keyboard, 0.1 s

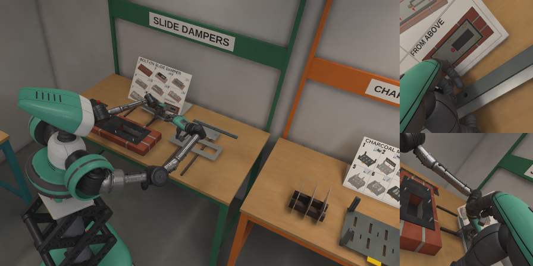R -64 1203 1405, -41 82 41, -57 -58 58, 96, tips 15 -12 123, 21 106 124, 4 106 125, -13 107 122, -28 104 102. L -157 1391 1741, -7 100 4, -51 0 -86, 26, tips 17 -18 107, 16 -75 108, 6 -43 69, -10 -41 60, -22 -39 55. Base. Camera 1397, 5 66 75, 100 -8 0

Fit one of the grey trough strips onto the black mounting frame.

L> d1 s1 middle 0 0 1 ring 0 1 2
